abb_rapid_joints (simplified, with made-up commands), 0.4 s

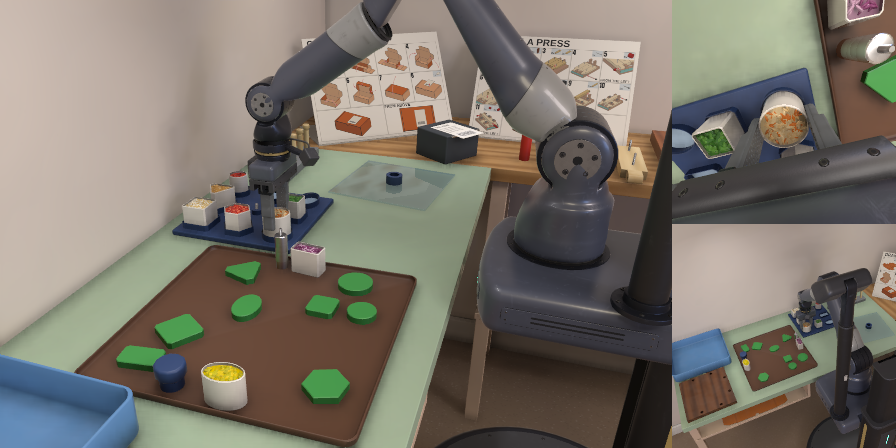R joints -4 48 79 0 54 3, 561 37 52, 0 0 -100, -1 100 0, 51. Torso joints 527. Base. Camera 112 972 537, 30 -85 -44, -94 -33 0
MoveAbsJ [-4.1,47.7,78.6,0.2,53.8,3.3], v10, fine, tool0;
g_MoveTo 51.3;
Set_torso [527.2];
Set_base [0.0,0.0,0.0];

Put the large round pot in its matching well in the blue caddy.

MoveAbsJ [-4.1,48.2,78.8,0.3,53.2,3.3], v20, fine, tool0;
g_MoveTo 37.9;
